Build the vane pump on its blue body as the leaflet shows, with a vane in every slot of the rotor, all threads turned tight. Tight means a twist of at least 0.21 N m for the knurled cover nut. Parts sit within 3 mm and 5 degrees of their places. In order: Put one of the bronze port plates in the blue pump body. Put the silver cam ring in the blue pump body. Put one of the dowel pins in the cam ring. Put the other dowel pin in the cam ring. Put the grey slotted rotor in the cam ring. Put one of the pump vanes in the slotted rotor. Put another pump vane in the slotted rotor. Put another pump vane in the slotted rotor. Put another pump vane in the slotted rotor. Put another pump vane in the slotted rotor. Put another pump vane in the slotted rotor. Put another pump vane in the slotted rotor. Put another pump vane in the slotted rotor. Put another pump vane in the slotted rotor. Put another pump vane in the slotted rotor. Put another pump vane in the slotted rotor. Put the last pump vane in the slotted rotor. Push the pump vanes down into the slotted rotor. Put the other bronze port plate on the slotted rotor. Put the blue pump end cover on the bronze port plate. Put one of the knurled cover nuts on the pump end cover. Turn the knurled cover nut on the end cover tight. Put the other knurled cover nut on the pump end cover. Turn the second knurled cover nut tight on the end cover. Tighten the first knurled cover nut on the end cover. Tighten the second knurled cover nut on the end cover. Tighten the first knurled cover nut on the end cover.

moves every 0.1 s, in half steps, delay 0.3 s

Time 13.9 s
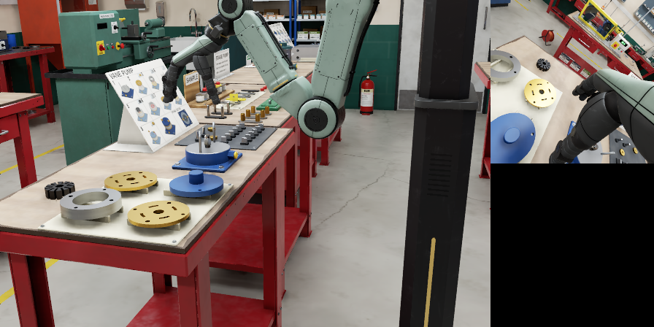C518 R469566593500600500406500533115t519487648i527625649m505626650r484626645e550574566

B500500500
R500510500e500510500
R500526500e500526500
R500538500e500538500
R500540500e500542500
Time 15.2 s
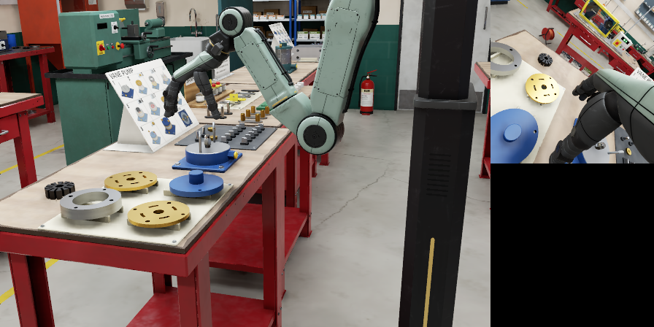C518 R469576594500600500406500533115t519487648i527625649m505626650r484626645e550584566

Rt497485493i500520490m500512493r500507496
Rt500476485i500525482m500521486r500512492
Rt502476483i500524481m500521484r500522485
Rt501484486i500514486m500518484r500521484
Rt498492492i500507491r500513489
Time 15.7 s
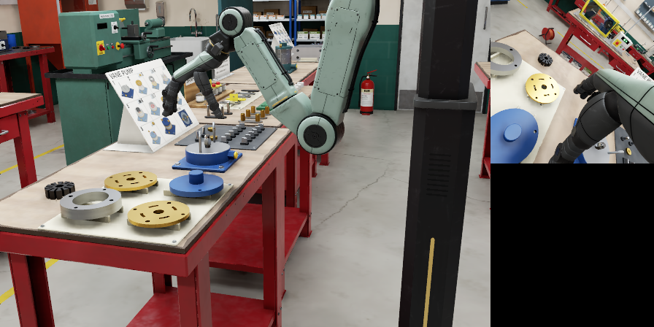C518 R469576594500600500406500533115t518477643i527635645m505633645r484630643e550584566

Rt497497496r500507492
Rt500499498r500505495
R500502498500498500500t502503501i500498502m500498502r500501499
R497508488500494500500i500498502m500499501
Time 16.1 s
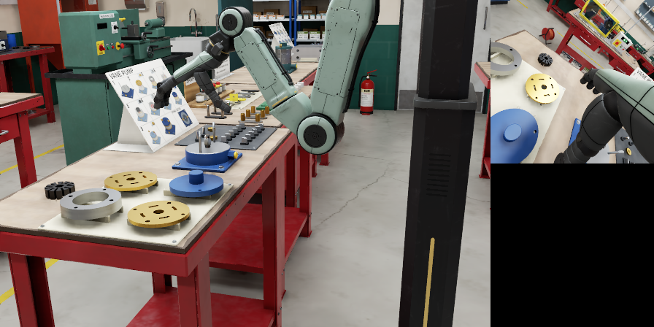C518 R469576594500600500406500533115t518457627i527655627m505655627r484652627e550584566

R494516473500488500500t500508506i500495503m500497501
R490528451500478500500t500501501i500499500m501500500
R486538433500466500500t500499499i500500501m500500501
R481550414500458502500
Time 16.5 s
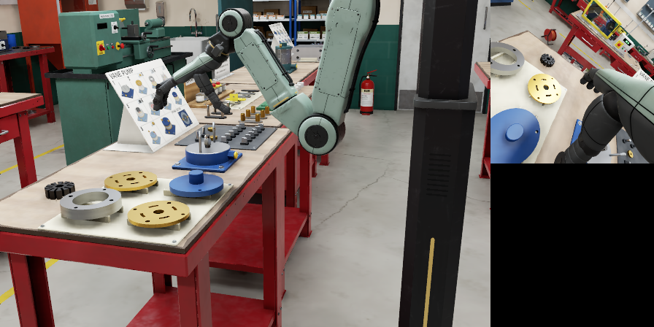C518 R468577593500600500405500531115t520458627i527654627m505654628r484654624e550584566

R478558402500452502500
R478560398498450502500
R478560398498450502500
R478562398498450502500
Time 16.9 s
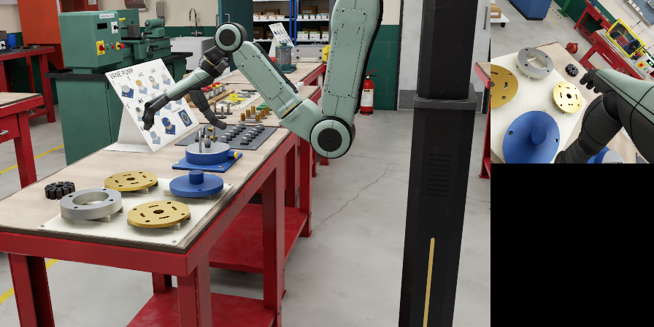C518 R465587575500600501400500503115t519460628i527653629m505654629r484654625e557585562

R476560398498450502500
R478560398498450502500
R478558402498454502500
R481552416498460502500
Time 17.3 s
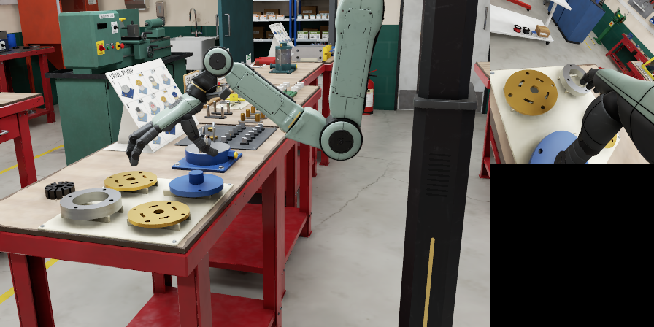C518 R460600553500600501406500465115t519459628i527652629m505654629r484654625e561585559

R485542435498468502500
R491528459496480502500
R494516477496488502500
R497508492
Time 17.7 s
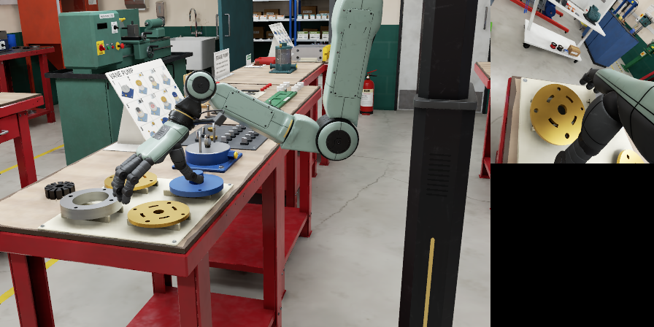C518 R456612533500600501423500437115t519459628i527652629m505654629r484654625e557585558

hold
hold
Rt500501500i500499500
R502502500t500504504i500496504m500496504r500497504
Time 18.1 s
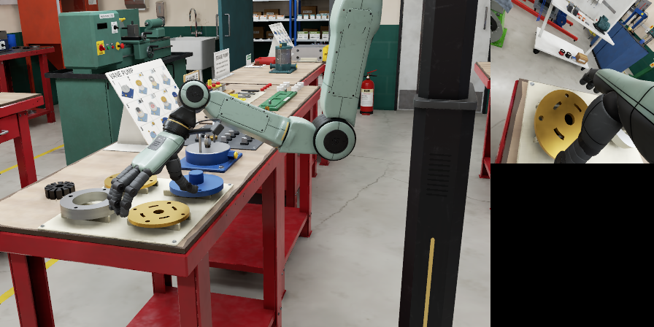C518 R455616529499600499428499431115t519459628i527652629m505654629r484654625e555585558

R502508498502502500500t500504506i500495505m500495505r500495505
R502514496m500495505r500495505
R504518496500502500500t500504505i500494505m500495505r500494505
R502522498t500504503i500494505m500494505r500494505
R500522500i500494505m500494505r500494504
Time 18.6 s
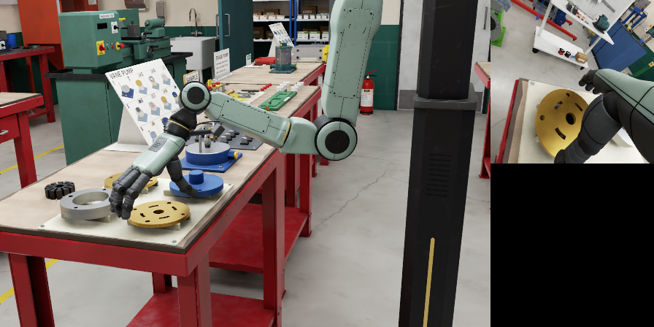C518 R455617528499600500427499432115t519463633i527648633m505650633r484650629e556585558

R500516500t500503501i500494504m500494504r500495504
R500510500i500494504m500494504r500495504
Rt500502501i500495504m500494504r500496504
Rt500502500i500496503m500495503r500495504
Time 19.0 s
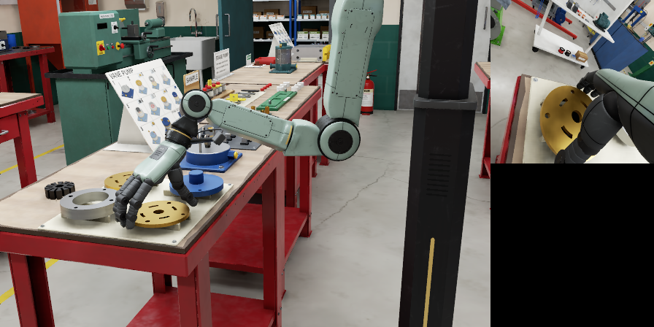C518 R456621528499600499427499432115t519468637i527642639m505643639r484643634e558585558

Rt500504502i500500499m500495504r500494504
Rt500505503m500495503r500493504
Rt500505503i500501499m500499500r500494503
Rt500505503m500501499r500494503
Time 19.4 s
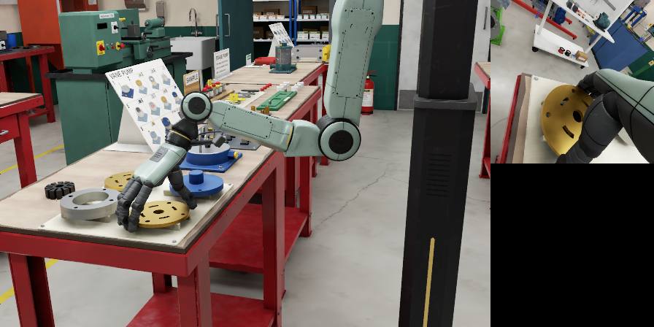C518 R455622528499600499427499432115t520471638i527637642m505636644r484637640e558585558

Rt500504503i500501500r500495503
Rt500503502r499500500
Rt500504503r500501499
Rt500505503
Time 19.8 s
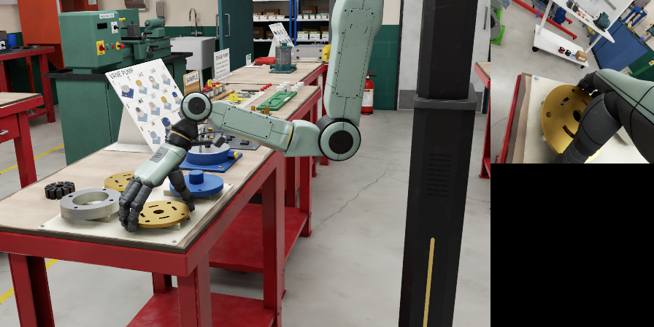C518 R456622528499600500427499432115t519477642i527638641m505635645r484630643e558585558

Rt500501500i500499500m500499500
Rt500512503i500493503m500495501r500498501
Rt500523505i500487505m500491502r500495501
Rt500531505i500483506m500489502r500494501
R500498500r501496501
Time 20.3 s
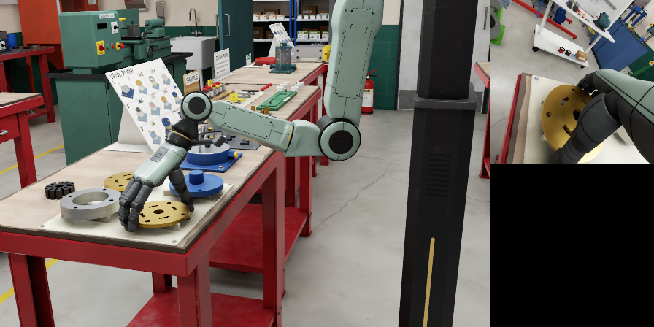C518 R456622528499600500427499432115t519480644i527638641m505636644r483632643e558585558

R500494500m500490502r501495501
R500488500
R500482500
R500478500
R500476500
R500474500
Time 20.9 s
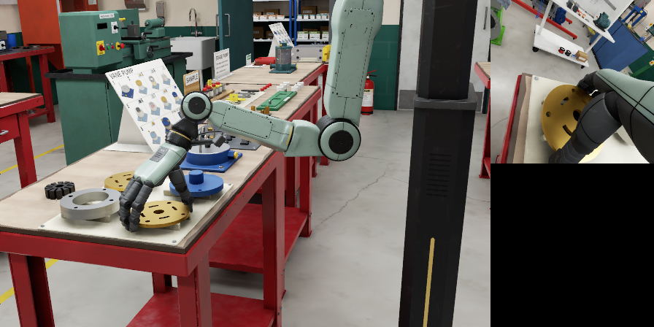C518 R456622528500600499427499432115t520484645i528635642m505634645r483630643e558585558

R500480500
Rt497527504
hold
hold
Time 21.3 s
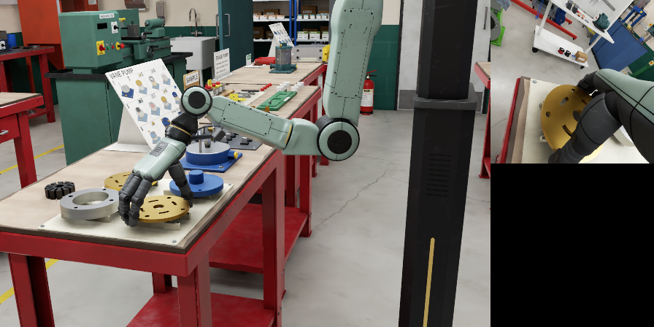C518 R456618528499600499427499432115t521484645i528635642m505634645r483630643e557585558

R500488500
R500484500
R501478508500504502500
R504474518500508502500t497527504m501489502
R507468535500514500500
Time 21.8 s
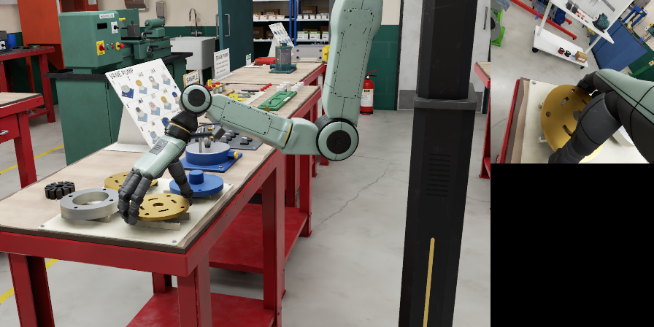C518 R456617528499600499427499432115t520484645i528636642m505634645r483630643e557585558

R510464551500518500500
R512464567500524500500
R515466580500532500500i498486504r501494502
R517466588500534500500
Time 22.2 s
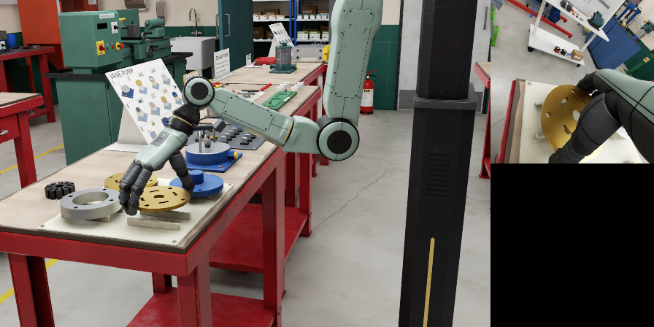C518 R456613532499600499423499437115t520484645i528636642m505634645r483630643e558585558

R516468592500536500500
R516470594500536500500
R516472594502536500500
R516474594502536500500t497526504m501489502r501493502
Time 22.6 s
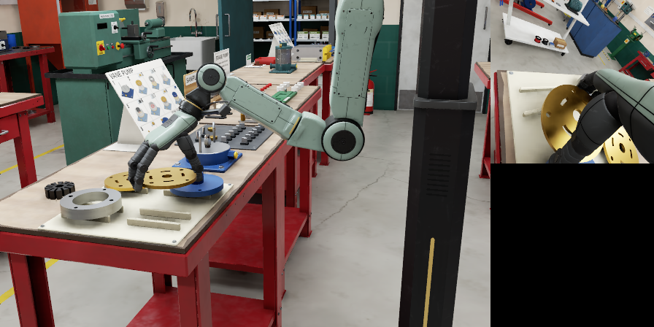C518 R459607549499600499411498455115t520484645i527635642m505634645r483630643e562586559

R516476594502536500500
R516476594502536500500
R516478594502536498500
R516476596502538498500
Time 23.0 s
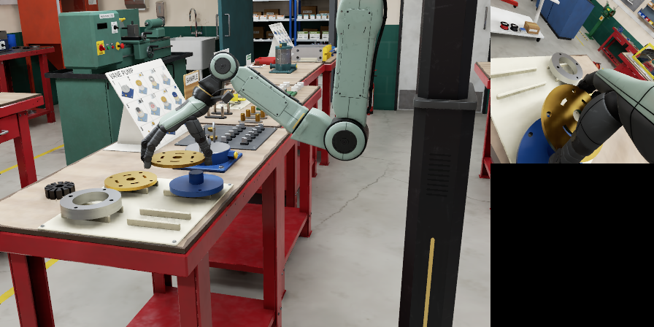C518 R462602570498600498402498482115t520484645i527635642m505634645r483630643e565586559

R516476596502538500500
R516478596502536500500
R516482596502536500500
R516486596502538500500
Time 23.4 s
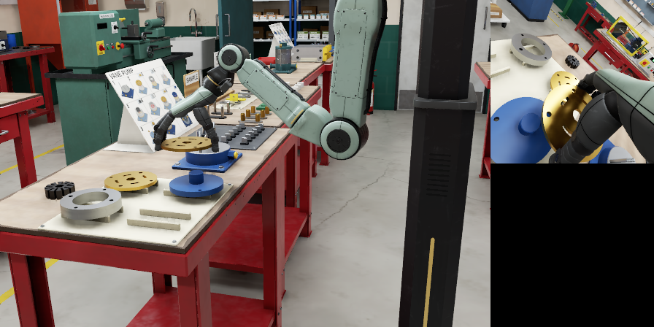C518 R466598590498600498400498510115t520484645i527635642m505634645r483630643e563586561

R516486596502538500500
R516490596502536500500
R514492594502536500500
R515494588502534500500t496526504i500487505
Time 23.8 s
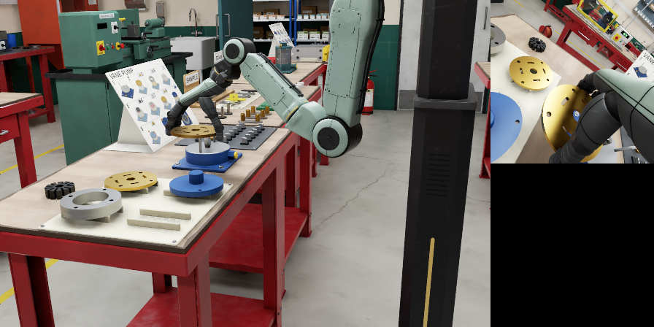C518 R469595612497600498407498537115t520484645i527635642m505634645r483630643e559585564

R513496581502532500500
R511498565502526500500
R508498547502518500500
R504500526504510500500
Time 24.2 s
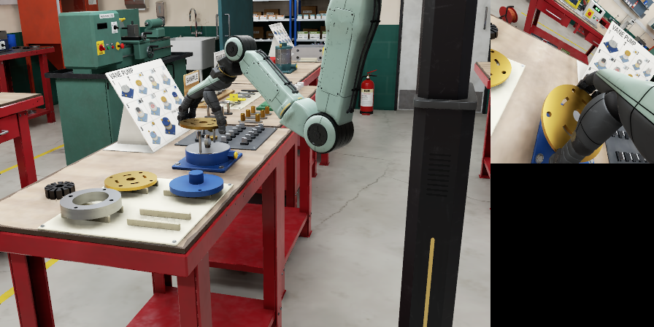C518 R472594632497600498421498561115t519484645i527635642m505634645r483630643e555584570

R501498512504506500500
R502496502
hold
hold
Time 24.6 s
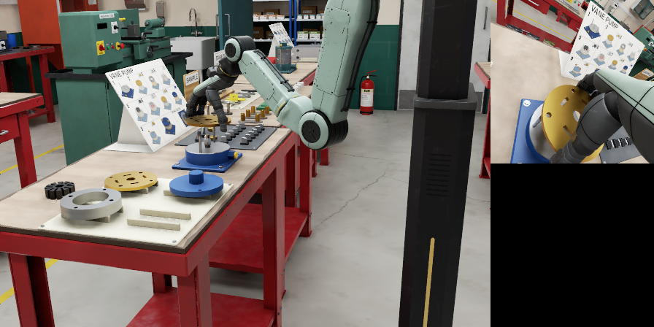C518 R474596643496600499430499572115t518484645i528636642m505634645r483630643e553583573

Rt499526504i498487504
hold
hold
hold
hold
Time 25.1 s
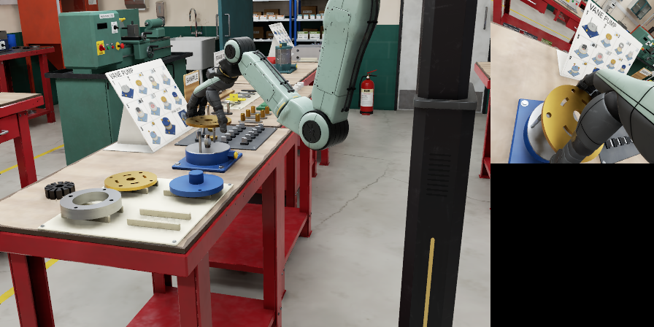C518 R474596644496600500432498573115t518484645i528635642m505634645r483630643e553584573

hold
R500494498500500498500
R498496496
R496500496500502496500
R496504496498504496500
R496506496
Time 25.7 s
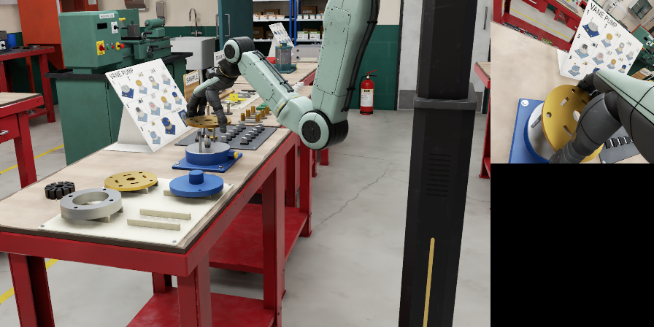C518 R474596644497600500432498573115t519484645i527635642m505634645r483630643e553583573

R498506498t499525504r501492502
R500506498
R502504498
R502504498
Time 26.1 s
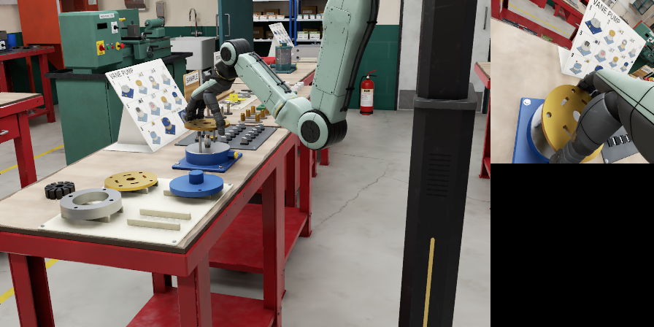C518 R473599643499600499433500574115t519484645i527636642m505634645r483630643e552583573

hold
R502498496
hold
hold
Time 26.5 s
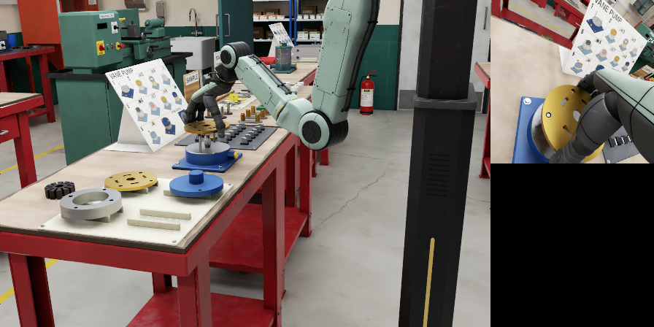C518 R473601643499600499433500574115t519484645i527636642m505634645r483630643e552584573

R502498498
R502504496
R502514496
R502524498t500524504i498488504m500488502r501491503
R502528496
